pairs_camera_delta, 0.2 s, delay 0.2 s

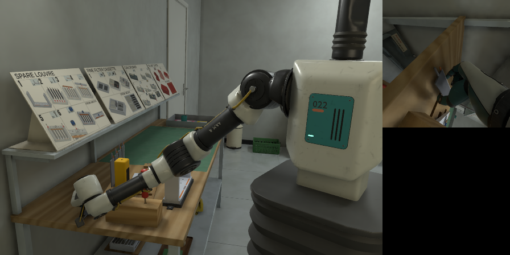R -371 297 1115, 28 45 85, -96 5 29, 33, tips 15 13 125, 15 80 126, 7 43 74, -10 40 66, -22 39 60. Base. Camera 580, 2 -97 -23

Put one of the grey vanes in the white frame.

position x=+0 y=+0 z=+0 grip=-21 thumb thumb_x=+0 thumb_y=+11 thumb_z=-1 index index_x=+1 index_y=-12 index_z=-1 middle middle_x=+0 middle_y=+0 middle_z=-1 ring ring_x=+0 ring_y=+0 ring_z=-1 little little_x=+1 little_y=+0 little_z=-1 | base forward=+0 left=+0 turn_left=+0.0
